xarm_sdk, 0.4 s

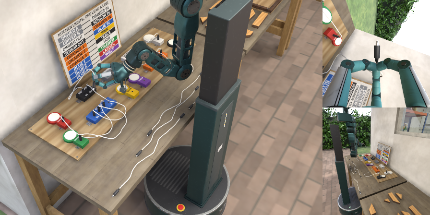R 309 355 304, 70 70 -16, 25 -3 97, 0, tips 0 -5 135, 6 3 135, -5 3 136. Base. Camera -612 1171 1346, 40 -58 -71, -82 -57 1
arm.set_servo_cartesian([309.3, 355.0, 304.3, 99.2, -11.5, 133.4])
arm.set_gripper_position(0)
arm.move_thumb(0.0, -5.4, 135.4)
arm.move_index(5.9, 3.4, 135.5)
arm.move_middle(-5.0, 2.9, 135.5)
base.move(0.0, 0.0, 0.0)

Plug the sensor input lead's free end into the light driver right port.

arm.set_servo_cartesian([324.8, 341.5, 336.2, 94.1, 19.9, 134.1])
arm.set_gripper_position(166)
arm.move_thumb(0.0, 16.0, 113.5)
arm.move_index(-22.7, -13.4, 99.9)
arm.move_middle(23.2, -13.2, 100.0)
base.move(0.1, 0.0, 0.0)
